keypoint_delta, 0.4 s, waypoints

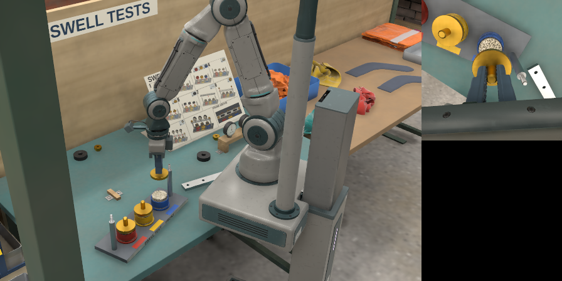R -143 965 1392, 0 100 0, -1 0 100, 13. Base. Camera 1967, 1 53 85, 100 -2 0

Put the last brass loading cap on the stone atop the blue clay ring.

R500550497498500508498500494 B500500500
